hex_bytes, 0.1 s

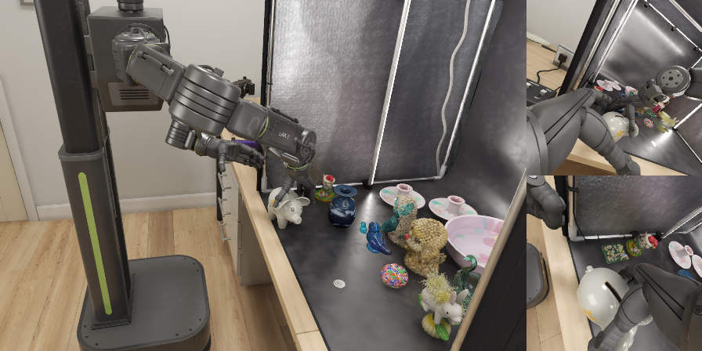R 89 518 833, -29 94 -19, 61 33 72, 81, tips 13 -19 99, 18 97 100, 4 98 101, -11 98 97, -23 94 82. L -30 430 870, 52 29 -80, -84 0 -55, 81, tips 12 18 99, 18 -98 100, 3 -98 101, -11 -98 98, -24 -96 80. Camera 1322, 2 47 88, 100 -5 0

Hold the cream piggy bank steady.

8057EC7C9800800800000800800800800800800800800800800800800800800800800800800800800800000800800800800800800800800800800800800800800800
